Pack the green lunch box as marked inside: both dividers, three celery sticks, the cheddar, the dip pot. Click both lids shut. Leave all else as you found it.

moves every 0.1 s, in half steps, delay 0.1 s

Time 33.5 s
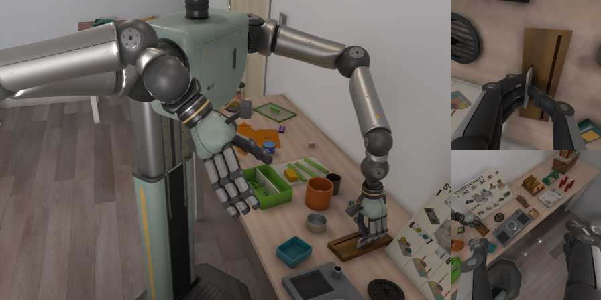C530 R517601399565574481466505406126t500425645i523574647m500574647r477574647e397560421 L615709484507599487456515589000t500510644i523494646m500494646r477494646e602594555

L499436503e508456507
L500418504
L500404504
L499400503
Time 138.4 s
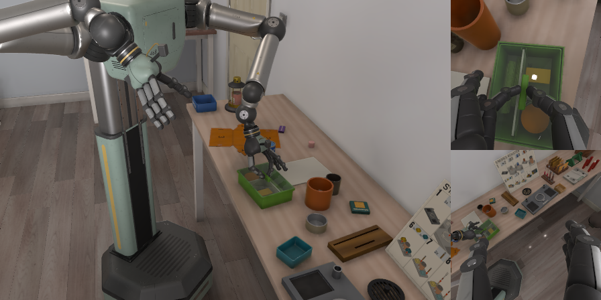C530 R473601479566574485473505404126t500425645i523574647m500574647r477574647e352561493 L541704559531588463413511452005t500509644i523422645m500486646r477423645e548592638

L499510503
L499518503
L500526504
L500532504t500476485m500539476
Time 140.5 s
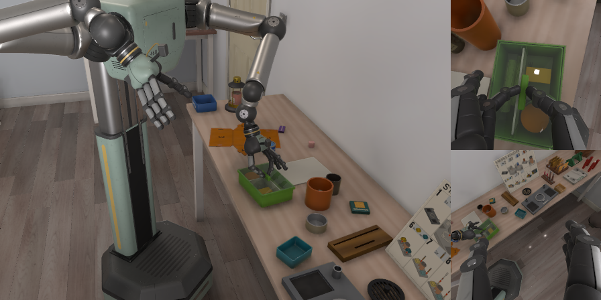C530 R473601479566574485473505404126t500425645i523574647m500574647r477574647e352561493 L541703559531588463413511452005t500508644i523422645m500485646r477423645e548591639

L499506503t500490496m500517494
L499504503t500491496m500514495
Lt500492497i500499500m500512496
Lt500493497m500510496
Lt500494498m500509497
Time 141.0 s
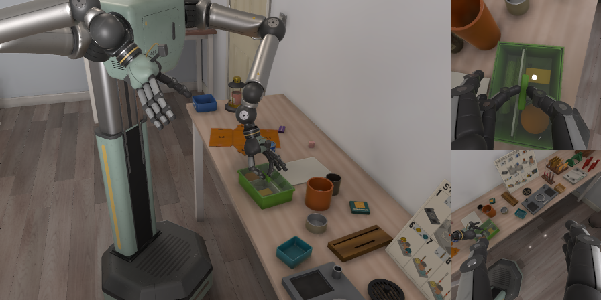C530 R473601479566574485473505404126t500425645i523574647m500574647r477574647e352561493 L541704559531588463413511452007t500509644i523422645m500484647r477423645e548592638

Lt500495498i500499500m500508498r500499499
L497504504t500496498i500499499m500507498
L497502504t500499499i500500499m500503499
Lt500501500i500501500m500501500r500500501
Lm500500499r500501501
Lt500501500m500499500r500501501
L497500504t500502500
Lt500504500m500498500
L499496503t500511501i500493497m500493500r500493496
L500490504t500518501i500484491m500490500r500484491
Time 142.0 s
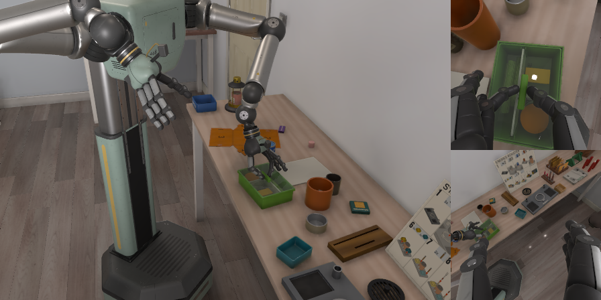C530 R473601479566574485473505404126t500425645i523574647m500574647r477574647e352561493 L541704559531588463413511452012t500511644i523423645m500481647r477423646e548592638

L500478504t500520501i500483491m500488500r500483490
L498464505t500516500i500485490m500489500r500484489
L489448513t500513500i500489491m500489500
L479434525t500511500i500492493m500489500r500492493
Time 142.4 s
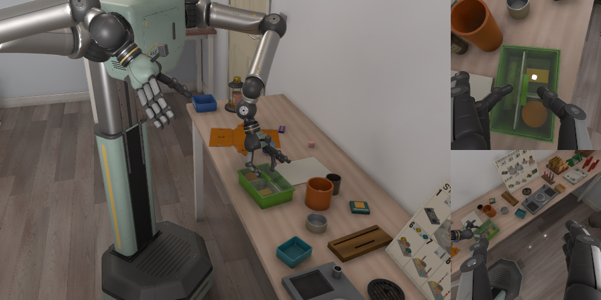C530 R473601479566574485473505404126t500425645i523574647m500574647r477574647e352561493 L540697560531588463413511452046t500531645i523404634m500467647r477403634e549587640

L471426535t500512500m500488500
L465422545t500512500m500488500r500496497
L461422550t500510500i500498499
L462426549
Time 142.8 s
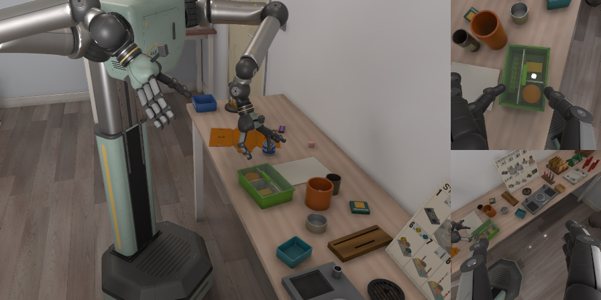C530 R473601479566574485473505404126t500425645i523574647m500574647r477574647e352561493 L534682568531588463413511452069t500542645i523398630m500455647r477398629e550579645

L464430544m500499500e497444511
L467438540m500501500
L476454531m500502500
L484468522
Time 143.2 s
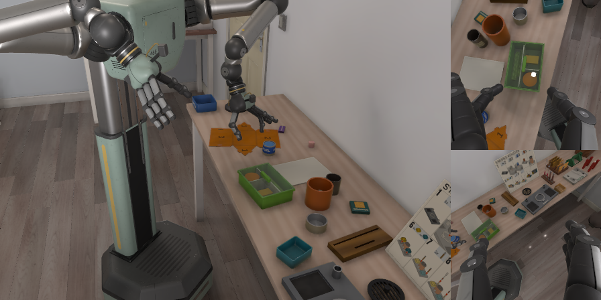C530 R473601479566574485473505404126t500425645i523574647m500574647r477574647e352561493 L526667577531587463413511452075t500547645i523397629m500453647r477397629e549566650

L493484513
L497494506
hold
L498500501
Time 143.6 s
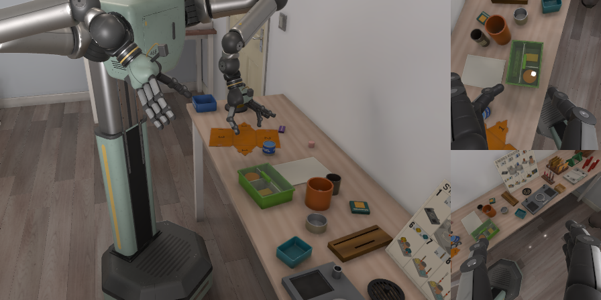C530 R473601479566574485473505404126t500425645i523574647m500574647r477574647e352561493 L525665579531588463413511452075t500547645i523397629m500454647r477397629e549564650

hold
hold
hold
hold
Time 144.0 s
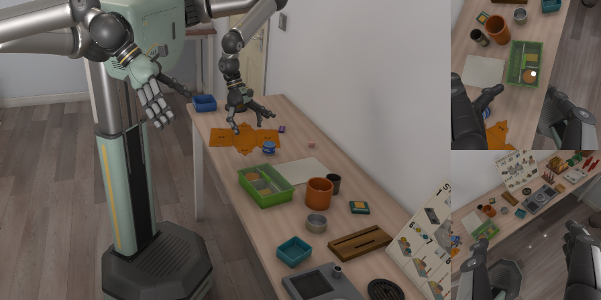C530 R473601479566574485473505404126t500425645i523574647m500574647r477574647e352561493 L525665578531588463413511452075t500547645i523397629m500454647r477397629e549564650

hold
hold
hold
hold
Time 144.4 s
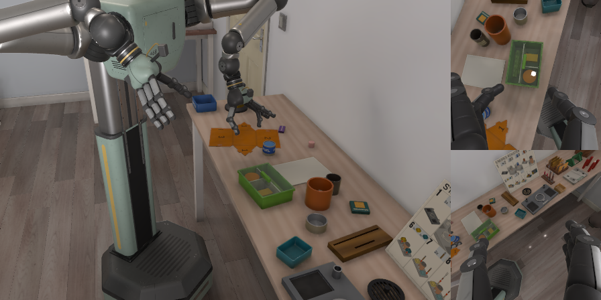C530 R473601479566574485473505404126t500425645i523574647m500574647r477574647e352561493 L525665578531588463413511452075t500547645i523397629m500454647r477397629e549564650

hold
hold
hold
hold
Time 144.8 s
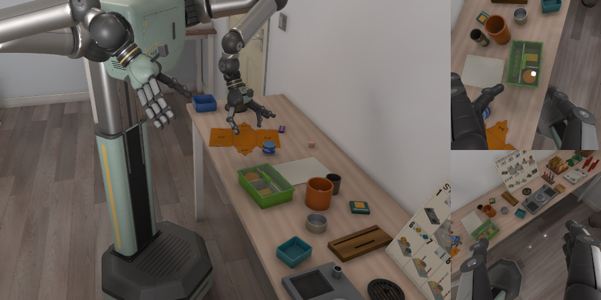C530 R473601479566574485473505404126t500425645i523574647m500574647r477574647e352561493 L525665578531588463413511452075t500547645i523397629m500454647r477397629e549564650

done
